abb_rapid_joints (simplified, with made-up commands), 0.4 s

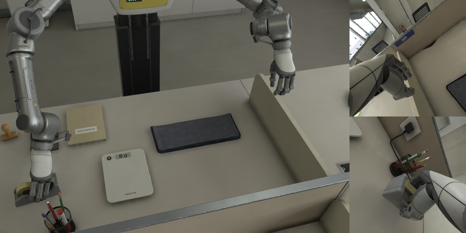R joints 72 52 -109 49 -121 21 -139, 787 -503 75, 11 -41 -90, 99 7 8, 52, tips 13 16 134, 25 84 135, 7 86 135, -11 88 131. L joints 29 57 -19 111 45 -80 37, 661 399 264, 0 0 -100, -100 0 0, 30, tips 15 -27 134, 25 -73 135, 6 -74 136, -11 -74 131. Torso joints 773. Camera 1497 -243 1101, -66 20 -72, 25 97 4
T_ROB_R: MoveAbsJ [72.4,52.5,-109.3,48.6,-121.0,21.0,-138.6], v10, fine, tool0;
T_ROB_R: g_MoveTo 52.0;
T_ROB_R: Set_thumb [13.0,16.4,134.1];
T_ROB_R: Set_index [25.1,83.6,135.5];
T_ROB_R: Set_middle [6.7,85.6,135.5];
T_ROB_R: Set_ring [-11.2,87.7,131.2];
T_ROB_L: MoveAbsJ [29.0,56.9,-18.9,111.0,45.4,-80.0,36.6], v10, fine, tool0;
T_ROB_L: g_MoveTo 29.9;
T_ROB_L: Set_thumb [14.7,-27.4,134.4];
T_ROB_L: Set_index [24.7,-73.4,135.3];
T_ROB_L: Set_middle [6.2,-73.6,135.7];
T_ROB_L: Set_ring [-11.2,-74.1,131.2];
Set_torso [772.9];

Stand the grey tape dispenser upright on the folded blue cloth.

T_ROB_R: MoveAbsJ [73.8,53.1,-107.6,56.9,-132.0,27.5,-127.7], v100, fine, tool0;
T_ROB_R: g_MoveTo 37.5;
T_ROB_R: Set_thumb [16.1,52.9,124.8];
T_ROB_R: Set_index [23.8,64.2,131.5];
T_ROB_R: Set_middle [6.4,72.3,132.4];
T_ROB_R: Set_ring [-11.3,81.9,130.5];
T_ROB_L: MoveAbsJ [28.9,57.0,-18.8,111.0,45.4,-80.0,36.6], v10, fine, tool0;
T_ROB_L: g_MoveTo 30.0;
T_ROB_L: Set_thumb [15.1,-27.1,134.5];
T_ROB_L: Set_index [24.7,-73.2,135.3];
T_ROB_L: Set_middle [6.1,-73.7,135.6];
T_ROB_L: Set_ring [-11.1,-73.9,131.2];
